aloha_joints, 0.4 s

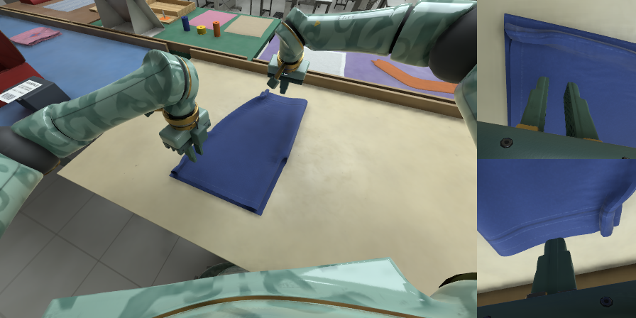R joints 117 25 -114 71 -119 82 -126, 702 -221 72, 33 -18 -93, 49 87 1, 0. L joints 86 26 -71 111 131 -136 7, 458 85 57, -4 2 -100, 81 -58 -4, 19. Torso joints 201. Base. Head -6 57. Camera 199 -7 419, 54 -5 -84, -10 -99 0
[1.508, 0.448, -1.240, 1.935, 2.288, -2.379, 0.123, 0.17, 2.037, 0.433, -1.995, 1.231, -2.075, 1.435, -2.200, 0.00, 0.201, 0.000, 0.000, 0.000, -0.101, 0.999]

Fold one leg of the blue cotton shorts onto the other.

[1.411, 0.554, -1.226, 2.081, 2.245, -2.373, 0.144, 0.10, 1.925, 0.330, -1.982, 1.035, -2.065, 1.362, -2.233, 0.00, 0.201, 0.000, 0.000, 0.000, -0.102, 0.999]
